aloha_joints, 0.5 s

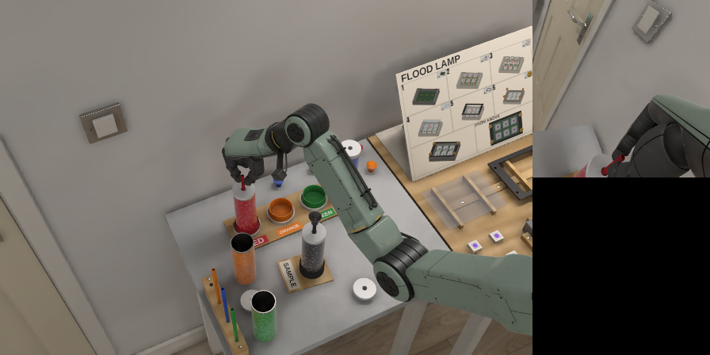R joints -27 38 89 17 -88 -20, 660 392 213, 5 8 -100, 60 79 9, 0, tips 19 43 149, 22 65 151, 8 53 78, -13 50 70. Torso joints 660. Camera -217 495 1339, 60 -11 -79, -21 -98 -2
[-0.477, 0.656, 1.558, 0.302, -1.528, -0.349, 0.00, 0.019, 0.043, 0.149, 0.022, 0.065, 0.151, 0.008, 0.053, 0.078, -0.013, 0.050, 0.070, 0.660]

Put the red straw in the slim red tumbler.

[-0.478, 0.653, 1.555, 0.301, -1.523, -0.350, 0.00, 0.019, 0.042, 0.149, 0.022, 0.067, 0.151, 0.008, 0.052, 0.079, -0.013, 0.050, 0.070, 0.660]
